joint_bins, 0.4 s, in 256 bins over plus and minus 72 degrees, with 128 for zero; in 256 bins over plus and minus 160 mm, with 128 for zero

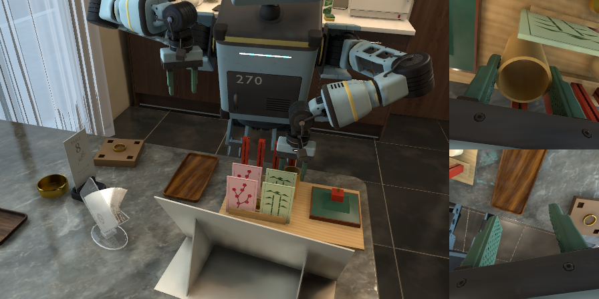R joints 151 53 -102 123 117 -93 42, 379 -224 349, -1 0 -100, 46 -89 0, 56. L joints 125 31 -119 120 85 -65 82, 400 125 102, 0 0 -100, -9 -100 0, 54. Torso joints 420. Base. Camera 1364 49 783, -84 -12 -53, -16 99 3

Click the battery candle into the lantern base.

123 108 124 133 120 146 166 131 146 142 135 137 147 117 107 102 128 128 128 128
